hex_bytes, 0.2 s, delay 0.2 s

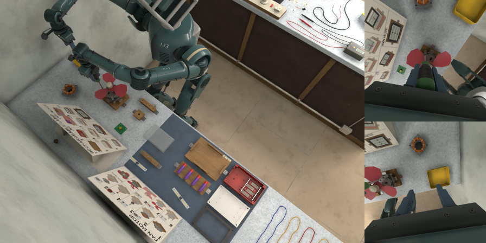R -604 1127 931, 0 100 -1, -76 0 65, 56. L -462 1170 767, 0 100 0, 46 0 89, 29. Base. Camera 1422, 0 92 40, 100 0 0

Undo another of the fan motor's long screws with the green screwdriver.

8008008008008008007E57FD8127FE8037FEDAFFDB800800800
